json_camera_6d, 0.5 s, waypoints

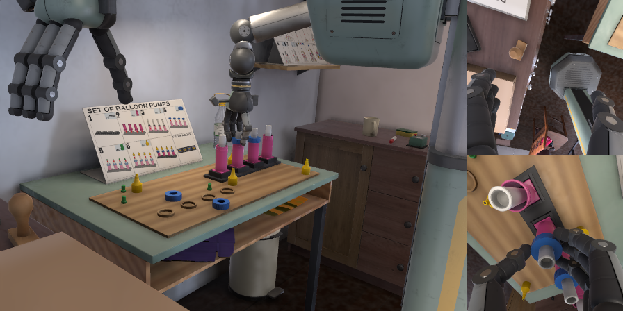R 16 -53 1268, -4 96 26, -44 -25 86, 40, tips 0 -27 145, 23 20 145, 0 30 147, -23 21 145. L -189 -72 517, -5 96 26, 47 -21 86, 126, tips 0 76 145, 23 -74 147, 0 -74 147, -23 -74 147. Base. Camera 398, 5 -96 -26
{"right": {"position": [0.016, -0.053, 1.268], "rotation": [-0.897, 0.085, -0.434, -0.441, -0.251, 0.862], "gripper": 0.040, "thumb": [0.000, -0.027, 0.145], "index": [0.023, 0.020, 0.145], "middle": [0.000, 0.030, 0.147], "ring": [-0.023, 0.021, 0.145]}, "left": {"position": [-0.189, -0.072, 0.517], "rotation": [-0.882, -0.162, 0.442, 0.468, -0.211, 0.858], "gripper": 0.126, "thumb": [0.000, 0.076, 0.145], "index": [0.023, -0.074, 0.147], "middle": [0.000, -0.074, 0.147], "ring": [-0.023, -0.074, 0.147]}, "base": [0.000, 0.000, 0.000]}

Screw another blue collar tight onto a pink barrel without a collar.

{"right": {"position": [0.017, -0.052, 1.269], "rotation": [-0.802, 0.131, -0.583, -0.597, -0.232, 0.768], "gripper": 0.051, "thumb": [0.000, -0.034, 0.145], "index": [0.023, 0.031, 0.146], "middle": [0.000, 0.033, 0.147], "ring": [-0.023, 0.031, 0.146]}, "left": {"position": [-0.188, -0.073, 0.518], "rotation": [-0.882, -0.164, 0.441, 0.468, -0.210, 0.858], "gripper": 0.126, "thumb": [0.000, 0.076, 0.145], "index": [0.023, -0.074, 0.147], "middle": [0.000, -0.074, 0.147], "ring": [-0.023, -0.074, 0.147]}, "base": [0.000, 0.000, 0.000]}
